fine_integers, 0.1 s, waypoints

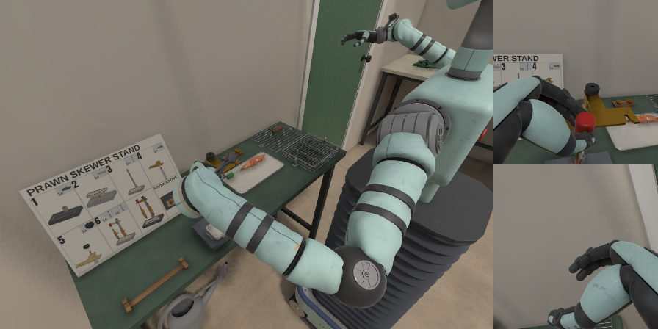R 447 -326 470, 20 93 -31, 98 -21 0, 49, tips 13 8 105, 20 71 105, 5 70 105. L 334 498 311, 13 -74 -66, -99 -16 -2, 16, tips 13 -24 104, 20 -53 105, 5 -52 105. Base. Camera -70 770 727, 57 -53 -63, -69 -72 -2
44724,-32616,47018,-16174,-13058,-11782,4942,1257,847,10456,2025,7060,10507,543,7038,10547,33388,49813,31067,18668,-16031,8685,1605,1278,-2384,10420,1958,-5260,10533,542,-5239,10459,0,0,0

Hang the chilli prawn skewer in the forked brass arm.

44721,-32658,47010,-16171,-13048,-11780,4968,1262,827,10455,2022,7076,10508,539,7048,10548,33876,49809,31018,18665,-16028,8690,214,1396,-3643,10043,1856,-4474,10272,531,-4830,10267,-4,-80,-5
